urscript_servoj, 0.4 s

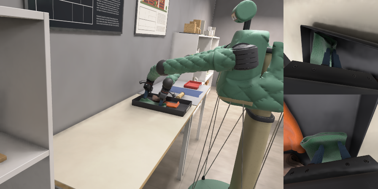R joints 69 52 -104 125 48 -73 84, 585 -190 29, 21 -1 -98, 2 100 0, 45. L joints 75 -20 -109 50 -108 102 62, 750 -304 44, 9 56 -82, -18 -80 -57, 7. Torso joints 780. Base. Camera 324 1551 618, 23 -93 -28, -96 -26 8
servoj([1.2100, 0.8993, -1.8075, 2.1791, 0.8424, -1.2677, 1.4666]) # right
rq_move(150) # right
servoj([1.3109, -0.3532, -1.9007, 0.8665, -1.8776, 1.7765, 1.0802]) # left
rq_move(239) # left
set_torso([0.780])
set_base([0.000, 0.000, 0.0000])

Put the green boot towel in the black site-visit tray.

servoj([1.2094, 0.8990, -1.8079, 2.1783, 0.8417, -1.2670, 1.4663]) # right
servoj([1.3123, -0.3541, -1.9005, 0.8647, -1.8768, 1.7783, 1.0772]) # left
rq_move(177) # left
set_base([0.000, 0.000, -0.0003])
